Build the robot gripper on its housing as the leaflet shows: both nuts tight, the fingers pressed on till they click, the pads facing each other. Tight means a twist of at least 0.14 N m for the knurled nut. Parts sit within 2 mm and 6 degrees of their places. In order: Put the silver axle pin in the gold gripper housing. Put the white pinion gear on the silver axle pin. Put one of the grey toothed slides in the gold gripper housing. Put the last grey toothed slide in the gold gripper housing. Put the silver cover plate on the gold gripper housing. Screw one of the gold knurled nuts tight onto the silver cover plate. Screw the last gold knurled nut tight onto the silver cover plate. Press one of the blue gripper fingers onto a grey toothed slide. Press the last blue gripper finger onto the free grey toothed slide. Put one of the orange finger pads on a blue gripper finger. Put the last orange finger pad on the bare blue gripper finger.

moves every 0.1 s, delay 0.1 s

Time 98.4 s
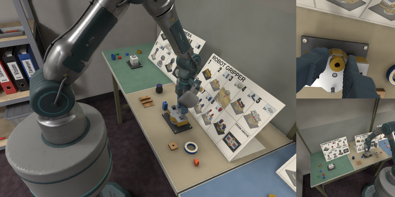C539 R538657423503599487531487406027e485517407

R500499500
hold
R499499499500507500500
R497499499500521500494
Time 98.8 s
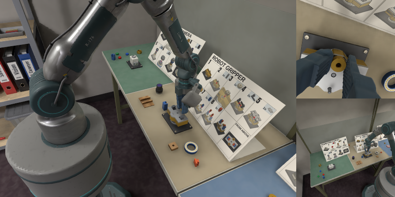C539 R539657423504599487534487407021e484517407

R495499499500536500500
R494499500500549500500
R493499500500556500500
R493499502500559500500
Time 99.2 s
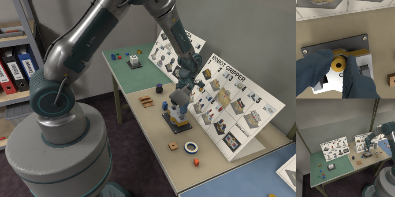C539 R537657423497599486481486403021e485518407

R494499503500559500500
R495499504500559500500
R496499505500559500500
R497499505500559500500
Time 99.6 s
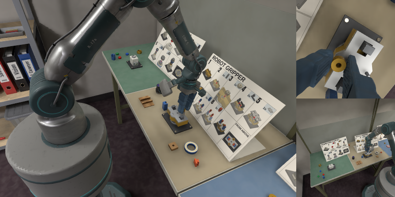C539 R535657424487599493414485452021e487519406

R498499506500559500500
R499499506501559500500
R501499505501559500500
R502499505500559500500
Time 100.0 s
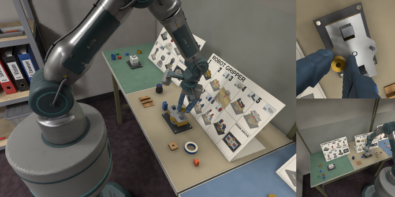C539 R535657427486599505407485535021e488519403

R503499504500559500500
R504499503500559500500
R505499502500559500500
R505499501500559500500
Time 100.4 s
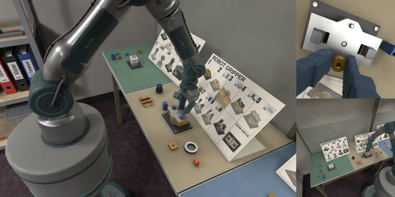C539 R536657429494599513467486593021e487517401

R505499500500559500500
R505499498500558500500
R505499497500556500500
R504499497500553500500
